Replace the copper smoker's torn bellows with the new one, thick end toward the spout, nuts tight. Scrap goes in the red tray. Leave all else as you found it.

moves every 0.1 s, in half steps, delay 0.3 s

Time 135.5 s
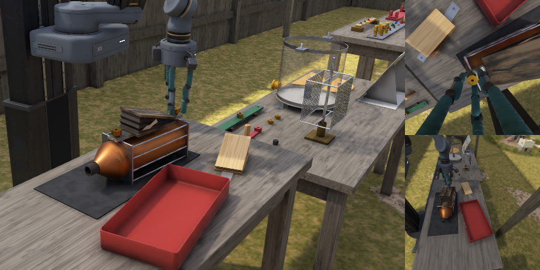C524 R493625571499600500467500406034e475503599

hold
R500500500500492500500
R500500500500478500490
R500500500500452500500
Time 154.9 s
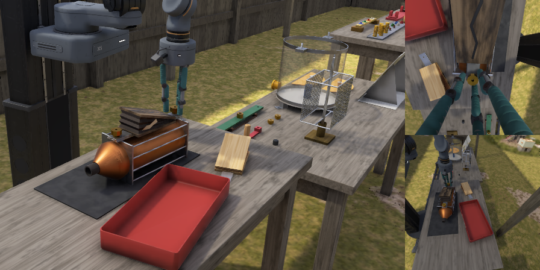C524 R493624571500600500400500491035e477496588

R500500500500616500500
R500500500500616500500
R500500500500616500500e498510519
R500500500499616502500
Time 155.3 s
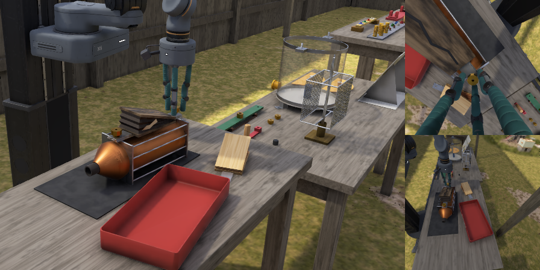C524 R493624571500600500422500563035e477497589

R501500503499616502500
R503500499500616500500
R501500498500616500500
R500500500500616500500
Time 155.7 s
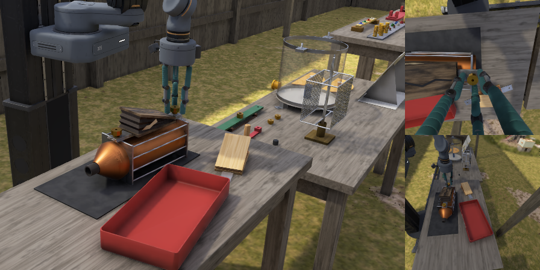C524 R493624571499600500500500600035e476498593

R499500502500616500500
R500500500498616499500
R500500500500616500500
R500500500500616500500
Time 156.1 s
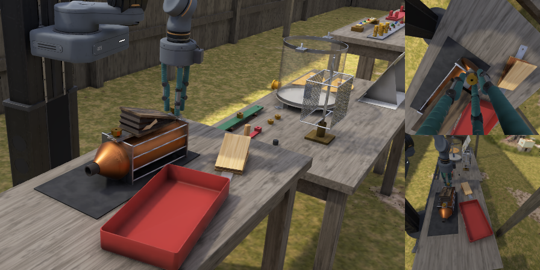C524 R493624571500600500578500563035e476499594

R501500498499616502500
R500500500499616502500
R500500500500616500500
R500500500498616499500
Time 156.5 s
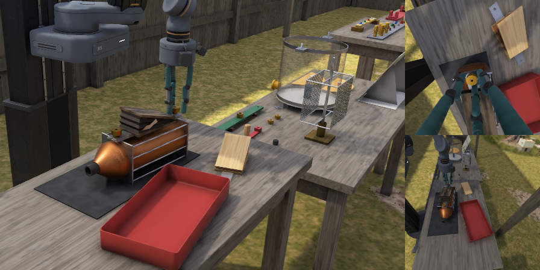C524 R493624571500600500598500479035e475500596

R500500500498616499500
R502500501500616500500
R500500500500612500500
R500500500500588500500
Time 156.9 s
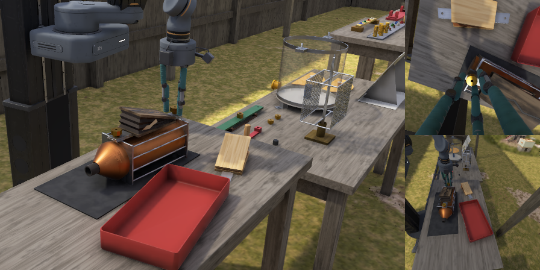C524 R493624571500600500545500411035e475501597

R499500502500558500500
R500500500500530500500
R500500500500510500500
hold
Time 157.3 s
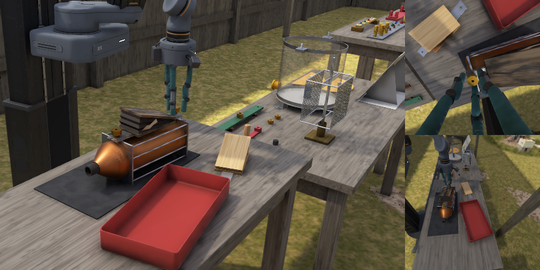C524 R493624571500600500474500404035e474502599

R500500500
R500500500500498500484
hold
hold
hold
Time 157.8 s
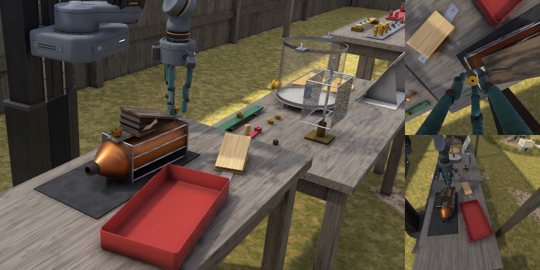C524 R493624571500600500465500406035e474502599

hold
hold
R501500498500498500500
R501500498500486500490
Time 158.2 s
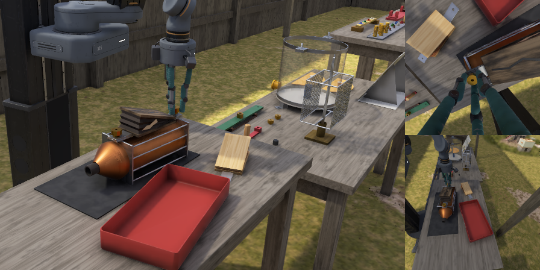C524 R493624571500600500466500406026e474502599

R501500498500468500500
R501500498500434500500e498502504
R500500500500406500500
R500500500500394500500
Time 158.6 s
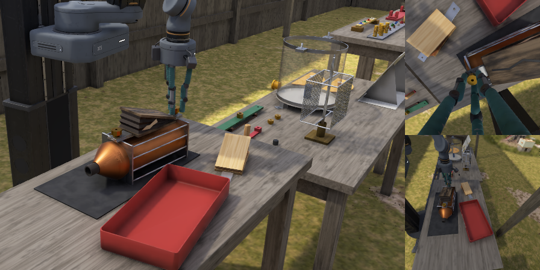C524 R493624571500600500470500405026e474502599

R500500500500392500500
R500500500500392500500
R500500500500390500500
R499500502500390500500
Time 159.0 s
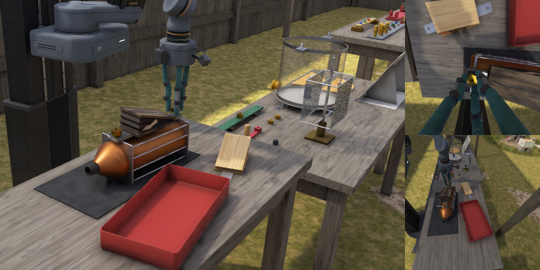C524 R493624571500600500533500405025e474502598

R499500502500392500500
R499500502500392500500
R499500502500390500500
R500500500500392500500
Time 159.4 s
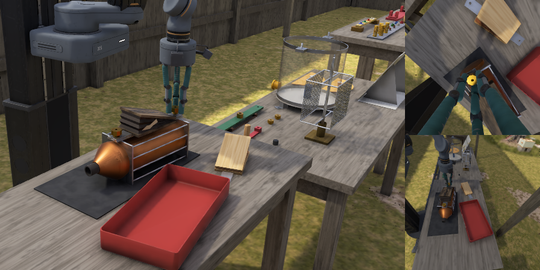C524 R493624571500600500592500461025e475501597

R500500500500392500500
R500500500500392500500
R500500500500392500500
R500500500500390500500
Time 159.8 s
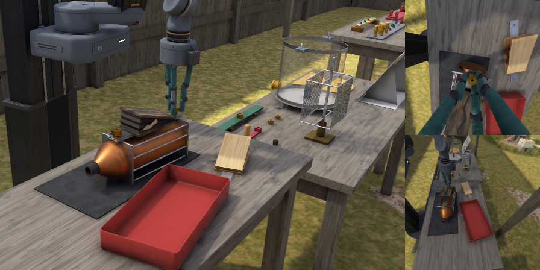C524 R493624571500600500591501541025e476500595

R500500500500390500500
R498500499500390500500
R498500499500390500500
R498500499500392500500
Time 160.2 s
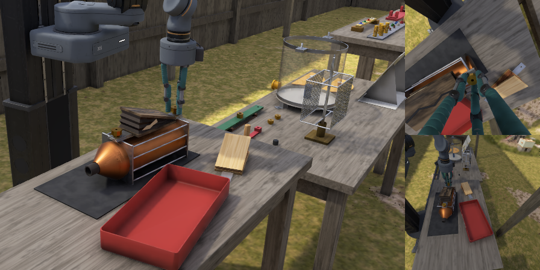C524 R493624571500600499531501595025e476498593

R498500499500392500500
R498498499500392500500
R498498499500390500500
R501498498500390500500
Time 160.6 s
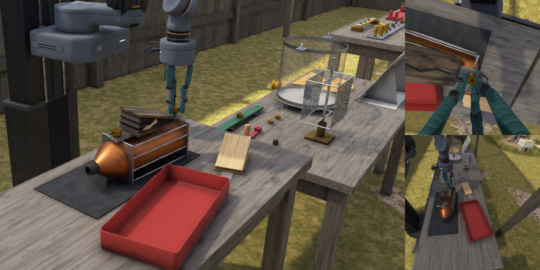C524 R493624571500600500450500587025e477497591

R501496498500396500500e499498497
R500496500500422500500
R500496500499454502500
R498498499499478502500
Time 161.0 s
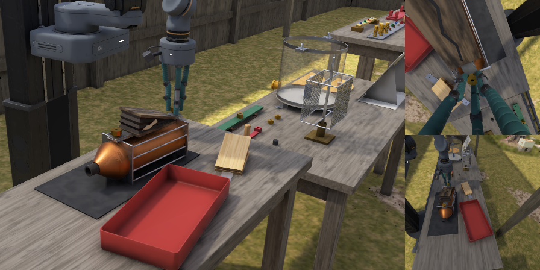C524 R493624571500600500402500522025e477496589

hold
hold
R500490500
R499478502
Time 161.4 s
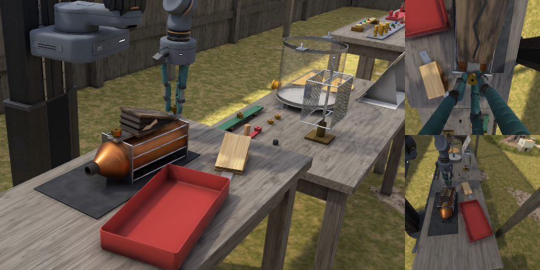C524 R493623571499600500402499481025e477496589

R502468505501506498500
R506464510501514498500
R516474523502530501500
R525488536502548501500
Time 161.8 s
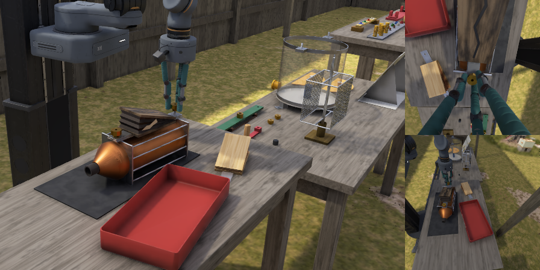C524 R493621571500600499402499481025e475494590

R534496549500570500500
R543498560500584500500
R544500567500592500500
R543504564500594500500
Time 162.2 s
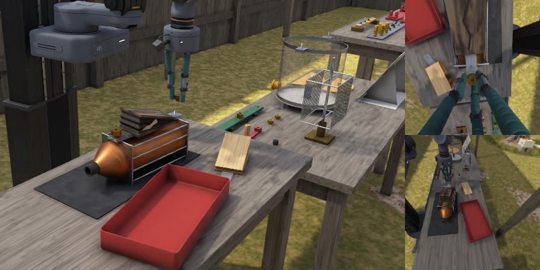C524 R496616576500600500400500503025e473492597

R539516558501596498500
R535528552503596499500
R530540545501596498500
R525554536500596500500
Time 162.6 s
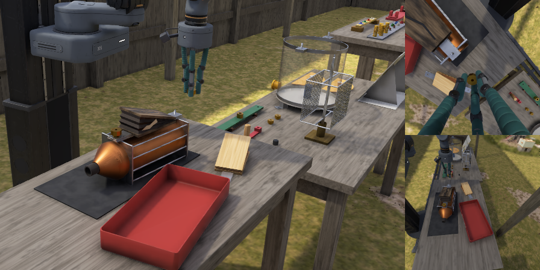C524 R505616589500600500424500566025e478493608

R519568529500596500500
R516580523500596500500e547558504
R509586513501590498500e539568496
R504584506499580497500
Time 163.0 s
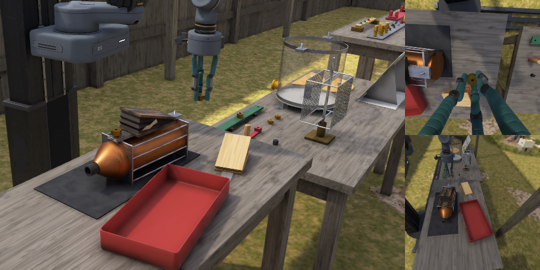C524 R512625599500600500487500599025e487500614

R502574501498564499500
R500558500500550500500
R500540500500534500500
R500524500498520499500
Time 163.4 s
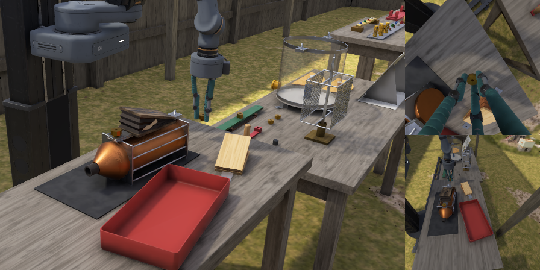C524 R515644603500600501552500585025e497514613

R500510500498510499500
hold
R500500500
hold
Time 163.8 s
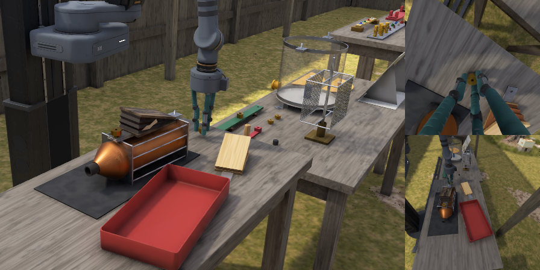C524 R515654603500600500574500567025e501523611

hold
R500504500
R500508500
R501510498
R500510500
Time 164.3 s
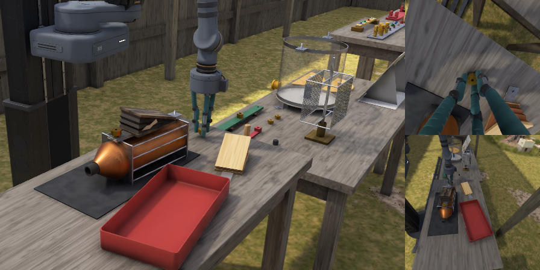C524 R515654603500600500575500566025e501523611

R500510500
R500508500
R500508500
R500500500
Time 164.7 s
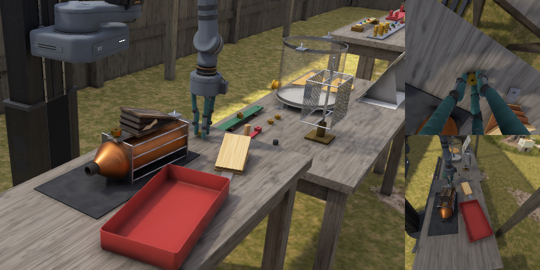C524 R515656603500600500575500566025e502525611

hold
hold
hold
hold
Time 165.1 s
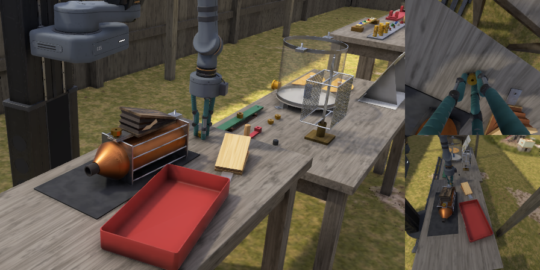C524 R515657603500600500575500566025e503526611

hold
R500500500500500500514
hold
hold
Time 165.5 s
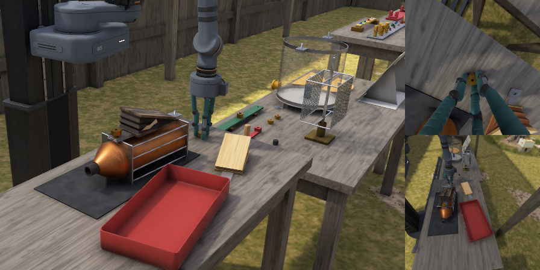C524 R515657603500600500575500566025e503526611

hold
R500498500500502500500
R500486500500504500500
R500468500500506500500
